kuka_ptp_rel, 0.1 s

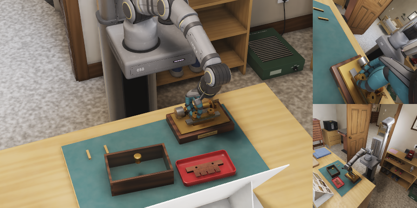R joints -13 57 -10 55 3 98 168, 519 38 94, 12 4 -99, -95 -29 -12, 15, tips 13 25 104, 20 53 105, 5 53 105. Torso joints 557. Base. Camera 1693 -472 1221, -73 23 -65, 33 94 -3

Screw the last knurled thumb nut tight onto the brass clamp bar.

PTP_REL {A1 0.03, A2 0.07, A3 0.01, A4 -0.15, A5 0.00, A6 0.08, A7 -0.01}
GRIP(1.4)
SET_thumb({thumb_x -0.9, thumb_y -5.4, thumb_z 1.6})
SET_index({index_x 0.5, index_y 2.8, index_z 0.9})
SET_middle({middle_x 0.1, middle_y 2.9, middle_z 0.9})
